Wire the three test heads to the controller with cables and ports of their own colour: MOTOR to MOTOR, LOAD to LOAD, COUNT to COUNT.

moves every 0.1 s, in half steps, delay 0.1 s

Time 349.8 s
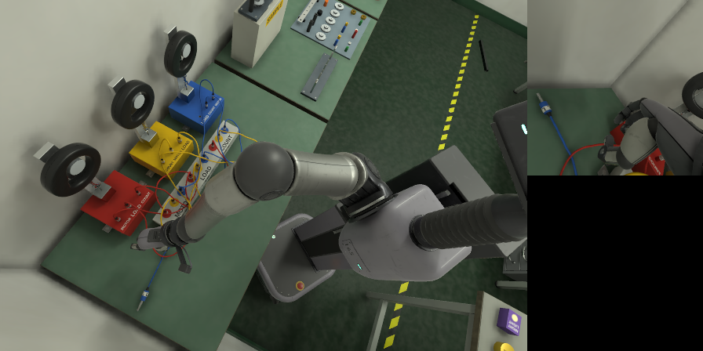C567 R453697264486597481401487506013t514521590i514558591m505537562r491534555e516592287

R473576386458518490500
R481588420458516490500
R489588452462514494500
R494572478470512496500
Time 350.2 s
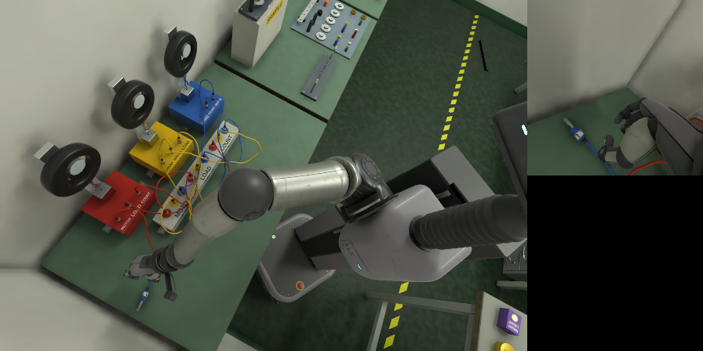C567 R449709246490592462401496516013t514521590i514558591m505537562r491534555e510606282

R498552492478508498500
hold
hold
R502504500
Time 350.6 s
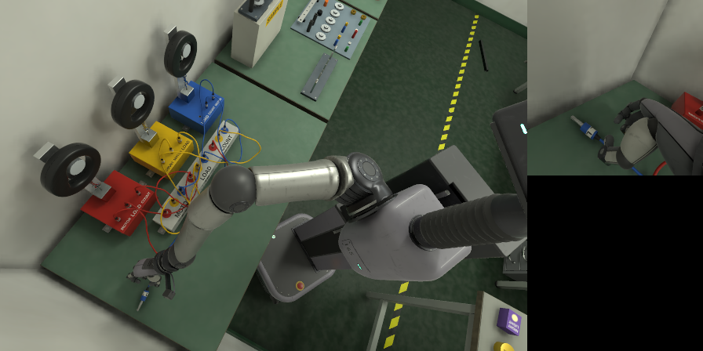C567 R448717244489587452402500521013t514521590i514558591m505537562r491534555e506617288

R502500500
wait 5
R504498500
hold
hold
hold
R500512484498508500500
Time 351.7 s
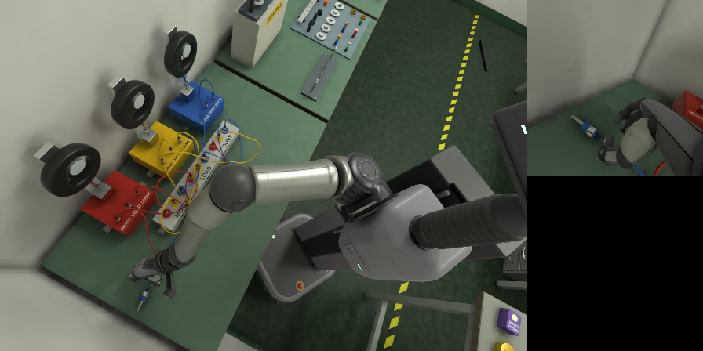C567 R448717244489587451402500521013t514521590i514558591m505537562r491534555e506618289

R498526470498514500500
R498536460498516500500
R496536462500514500500
R498534472
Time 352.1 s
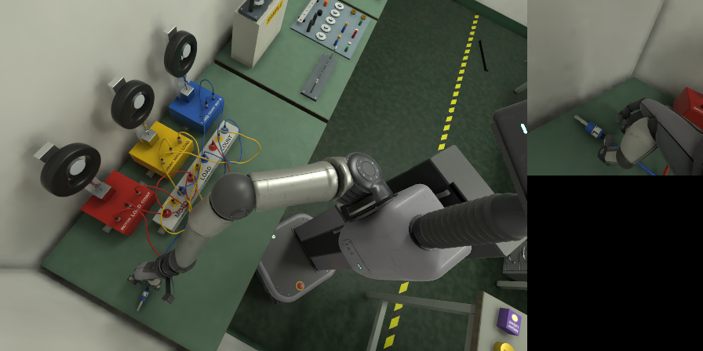C567 R447720241487586451403500526013t514521590i514558591m505537562r491534555e506621284

R500528482
R500518490
hold
hold
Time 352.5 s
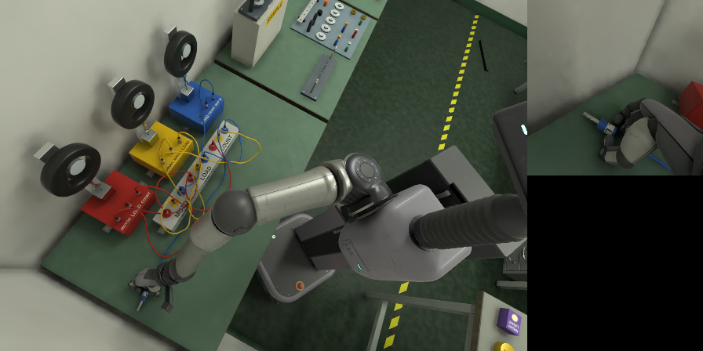C567 R447725237485586452404500529013t514521590i514558591m505537562r491534555e508626279

hold
hold
hold
Rt501504500i500496500
R502498498i500495500
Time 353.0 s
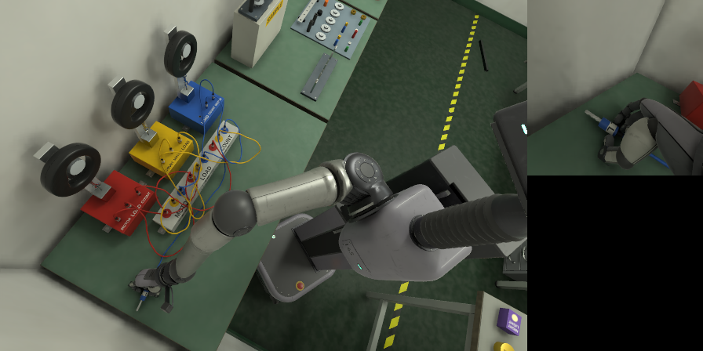C567 R447725237485586452404500529013t514521590i514558591m505537562r491534555e508627279

hold
Rt500502500i501495500
Rt500502500i501495500
Rt500502500i501495500
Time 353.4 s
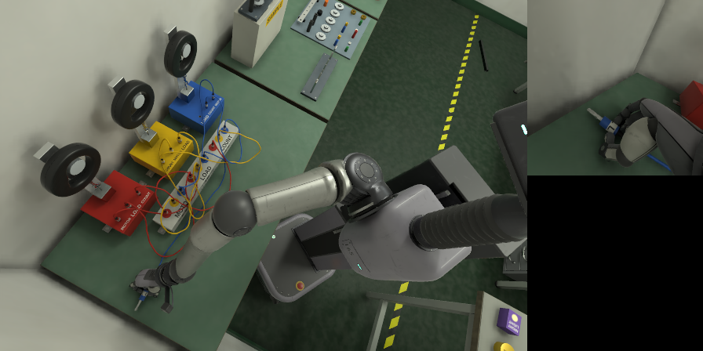C567 R447726237485586452404500529007t515525590i515553591m505537562r491534555e508627279

Rt500499500i500499500
Rt500503498i500497497m500500498r500500499
Rt501508496i501492495m500500497r500500497
Rt501509496i502491495
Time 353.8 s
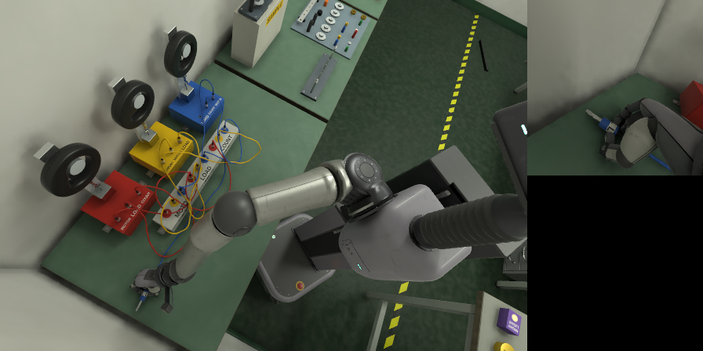C567 R447726237485586452404500529006t515525590i515550591m505537562r491534555e508627279

Rt501508497i502492497m500500497r500500498
Rt501505499i501495499r500500498
Rt500503499i499497499m500500497r500500498
R502494500r500500498
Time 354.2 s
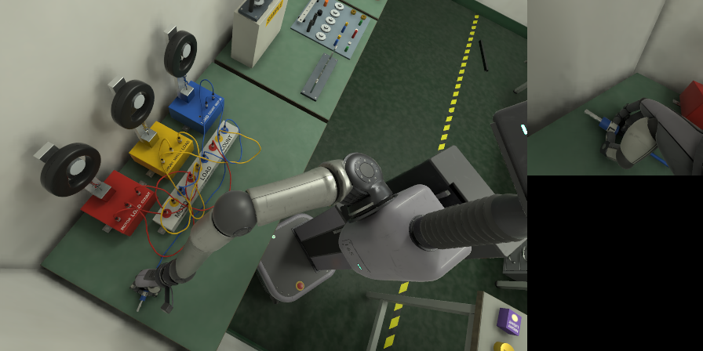C567 R447726237485586452404500529004t515527590i517549591m505537558r491534552e508627278

R502476500m500500497r500500498
R502454502502500500500r500501498
R504426506510496502500
R506402514520494502500
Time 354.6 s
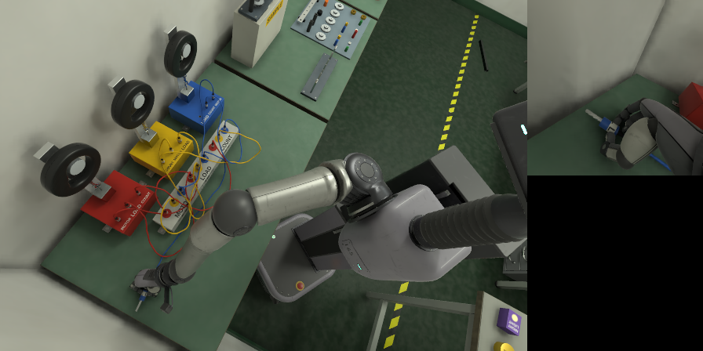C567 R447723237485587452404500529004t514526590i515549591m505537555r491535549e508624279

R508384530532488504500
R507376550540484504500i501496498
R507382580542480508500t501504498i501495497m500501499r500501499
R505398606540476512500t501505498i501494497
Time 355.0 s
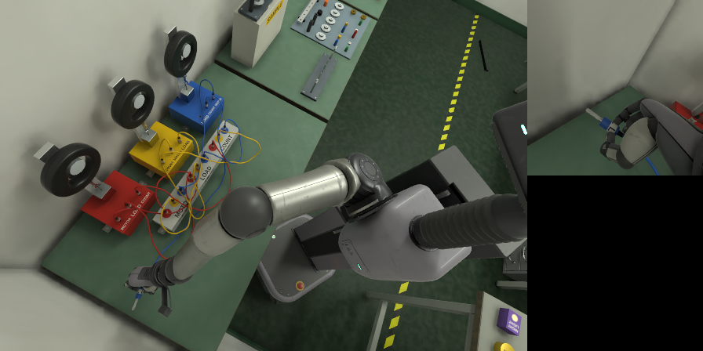C567 R447708241486592463403495524004t514526590i515549591m505537554r491535549e512608275

R505416626536474514500t501506498
R504430634532472516500t500505498m500500499r500500499
R506436638530470516500t500503499i500497498
R508440638530470514500
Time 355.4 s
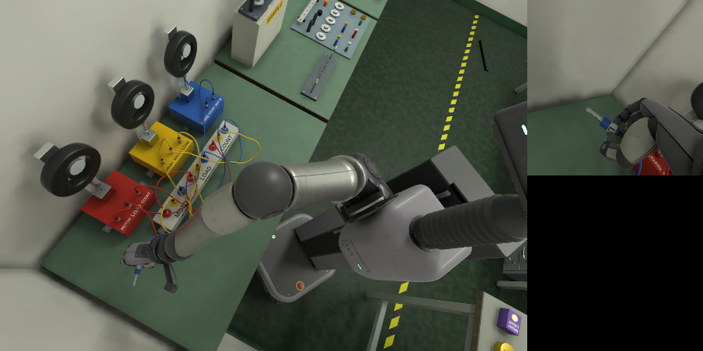C567 R447694259483597480402484509005t515526590i515549591m505538553r491536547e516593283

R510444638530470514500m500500501r500500501
R514448638532472512500i501496498
R518454638534476512500
R520458640536480510500
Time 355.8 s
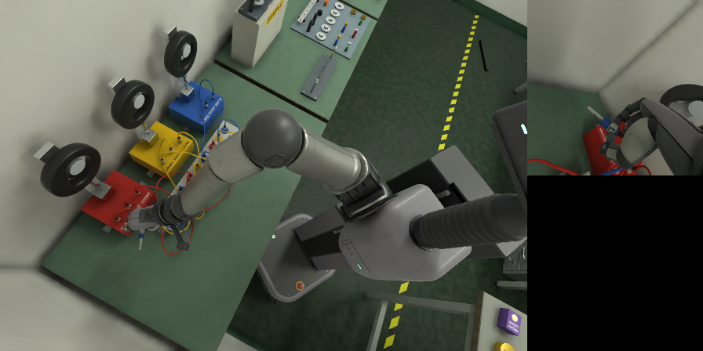C567 R448685281477597493403477490005t514526590i515549591m505538554r491536548e519585301

R524462640538484510500
R528466642540486508500i500496499
R532470642542490508500
R536474642544494507500
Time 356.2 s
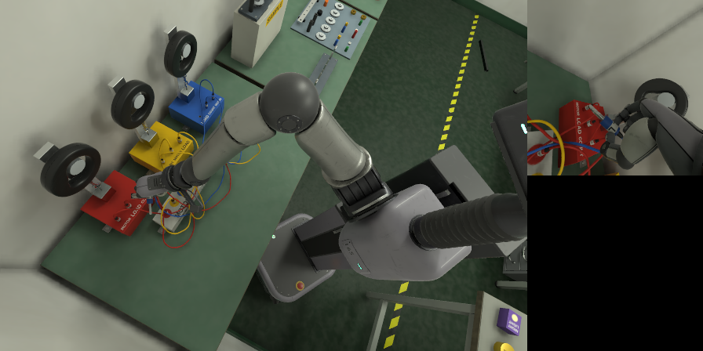C567 R451679303471595509406474476005t514526590i515549591m505538554r491536548e525580313

R540480640546498507500
R542482641548500505500t500505499i501496498
R544486641548502505500t500506498i501495497
R546490641550506505500t500506498i501494497m500500499r500500499
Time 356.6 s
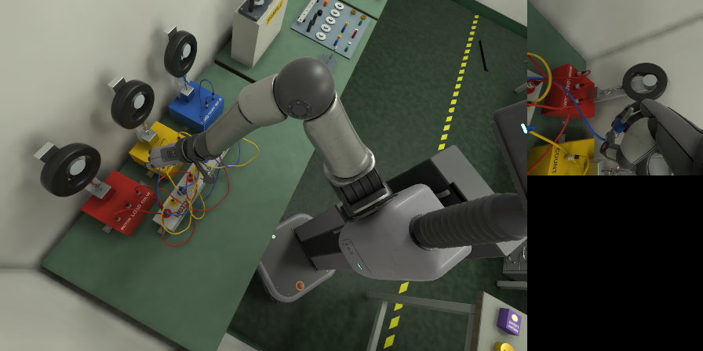C567 R457675326468590530408478467004t515527590i515548591m505538554r491536548e529577316

R548492641550508505500
R550494639550508505500e480516490
R550494639550508505500t500506498e476524498
R550496641550508505500e470532506
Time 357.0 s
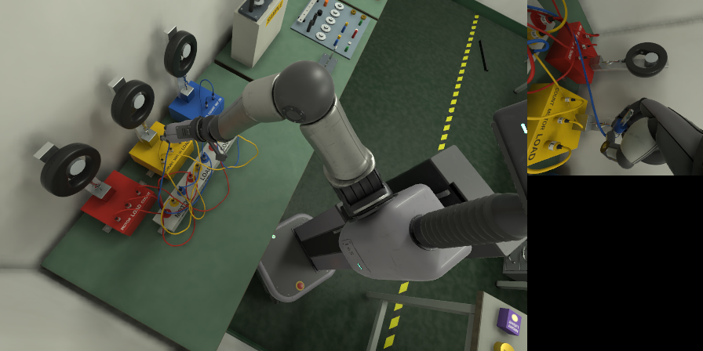C567 R463674349467578553408484465003t514527590i516548591m505538553r491536547e528577314

R550496641550508505500e464542512
R546496637550508505500e462548518
R541498624546504505500
R533498604542502502500
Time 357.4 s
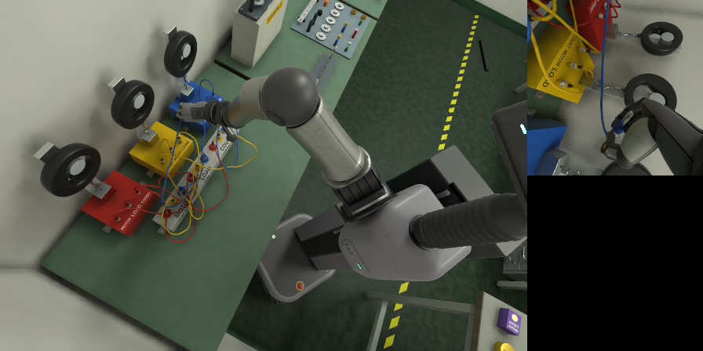C567 R471673371468561572407491465003t514527590i516547591m505538553r491536547e524583316

R525498578532498502500
R517498552522498502500
R510498528
hold
